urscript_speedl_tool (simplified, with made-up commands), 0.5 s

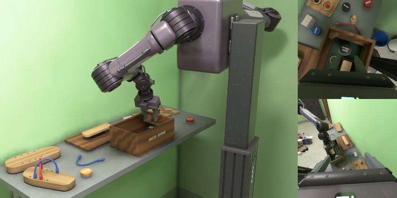R 123 240 1794, -69 67 -25, -43 -11 89, 110. L 7 608 1602, 16 93 34, 90 0 -44, 44. Base. Camera 729, 0 31 95, 100 0 0

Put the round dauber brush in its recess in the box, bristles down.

right: speedl(in_tool([0.000, 0.000, 0.000, 0.00, 0.00, 0.00]), a=5)
right: rq_move(0)
left: speedl(in_tool([0.213, 0.027, 0.040, 0.27, 0.31, -0.54]), a=5)
left: rq_move(161)
set_base([0.000, 0.000, 0.000])
